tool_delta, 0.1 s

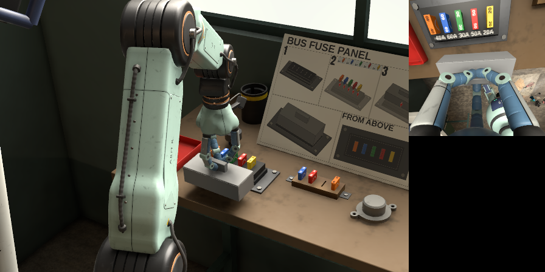R -10 772 1180, 0 100 -1, 35 -1 -94, 7, tips 0 -8 145, 6 1 145, -17 10 146. Base. Camera 866, -3 51 86, 100 6 0

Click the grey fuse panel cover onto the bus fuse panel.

R511487468500501500505t500517489i476490482m527484483
